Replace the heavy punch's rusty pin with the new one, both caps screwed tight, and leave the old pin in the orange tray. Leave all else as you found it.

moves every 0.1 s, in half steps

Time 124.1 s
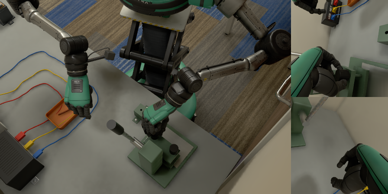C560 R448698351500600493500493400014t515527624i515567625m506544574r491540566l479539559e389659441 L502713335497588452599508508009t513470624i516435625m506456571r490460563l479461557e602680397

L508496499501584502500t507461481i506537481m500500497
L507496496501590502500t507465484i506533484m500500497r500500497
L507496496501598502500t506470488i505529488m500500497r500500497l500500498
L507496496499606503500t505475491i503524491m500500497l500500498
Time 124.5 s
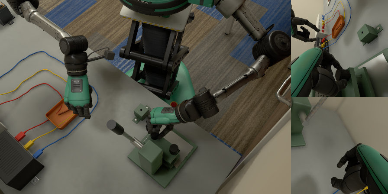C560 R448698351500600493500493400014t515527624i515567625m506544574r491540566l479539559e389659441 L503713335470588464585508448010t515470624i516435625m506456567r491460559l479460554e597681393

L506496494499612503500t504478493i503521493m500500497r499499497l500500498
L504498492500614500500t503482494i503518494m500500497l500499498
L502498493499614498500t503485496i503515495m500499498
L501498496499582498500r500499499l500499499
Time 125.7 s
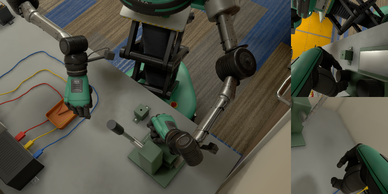C560 R448698351500600493500493400014t515527624i515567625m506544574r491540566l479539559e389659441 L503712335453588505506509401014t515474625i515434625m507455563r490457556l478459551e566678377

Lt500501500i500498500
Lt500503500i500496500
Lt500505499i500495500m500501505r500502504l500500503
Lm500501506r500501504l500501503
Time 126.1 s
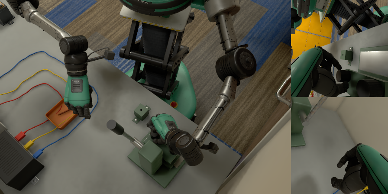C560 R448698351500600493500493400014t515527624i515567625m506544574r491540566l479539559e389659441 L503712335453588505506509401020t515478624i515429625m507456565r490458558l478459552e566678377

Lt500502500m500500506r500502507l501502506
Lm500500506l500501503
L500496500m500500505r500500504l500500503e506490498
L500490500m500500504r500500502l500500502e509484497
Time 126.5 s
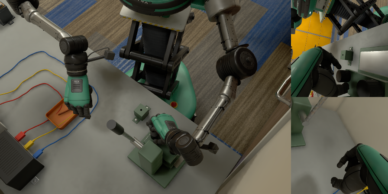C560 R448698351500600493500493400014t515527624i515567625m506544574r491540566l479539559e389659441 L503712335453588505506509401022t515479624i515428625m507456572r490459564l478460557e566677377

L501474502500480500500r500500502e535486505
L500462506500454500500r500500502e570496519
L501462508500436500500l500500501
L501476510503432501500m500500501r500500501
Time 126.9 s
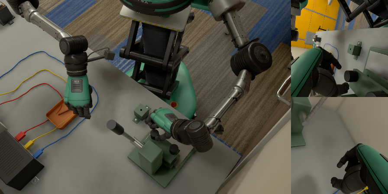C560 R448698351500600493500493400014t515527624i515567625m506544574r491540566l479539559e389659441 L503706335454588489537508407022t515479624i515428625m507456574r490459566l478460559e577676380

L500488506501448502500
hold
L499498498501494502500l501501501
L499500498
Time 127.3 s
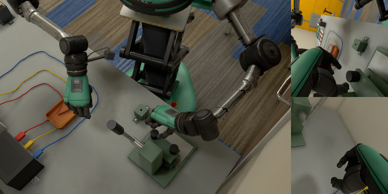C560 R448698351500600493500493400014t515527624i515567625m506544574r491540566l479539559e389659441 L503705335456588482552509415022t515479624i515428625m507456574r490460566l479461560e585677384

hold
Lt500502500i500497501m500500501
Lt499510502i501488502m499499515
Lt499522501i502478501m498482538
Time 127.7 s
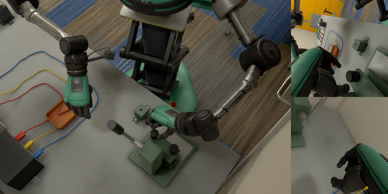C560 R448698351500600493500493400014t515527624i515567625m506544574r491540566l479539559e389659441 L503705335456588482552509415031t515485626i516420627m506457583r490460566l479461560e585677384

Lt500528499i505473499m499455547
Lt500523497i506478497m501442534
Li506488497m502455513
Lm501476501
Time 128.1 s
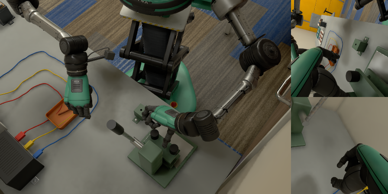C560 R448698351500600493500493400014t515527624i515567625m506544574r491540566l479539559e389659441 L503705335456588482552509415096t515510624i522396625m506402626r490460566l479461560e585677384

hold
Lt501500500i501499500m500501500
L502498499500498500500t500494501i501504500m500509500
L502498499500494500500t500489501i501510500m500512500
